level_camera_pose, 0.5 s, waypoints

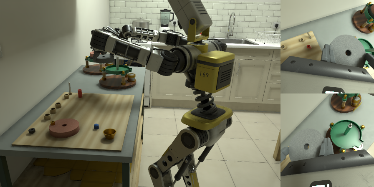R -176 331 1528, -50 74 45, 66 -1 75, 0. L -271 332 1418, -51 76 42, 64 1 76, 0. Base. Camera 575, 1 37 93, 100 -2 0
R456583632450574545566499575000 L432583604449576542564501576000 B500500500

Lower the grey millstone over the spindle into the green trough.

R457577650460574554580500559000 L430577629460574554580500559000
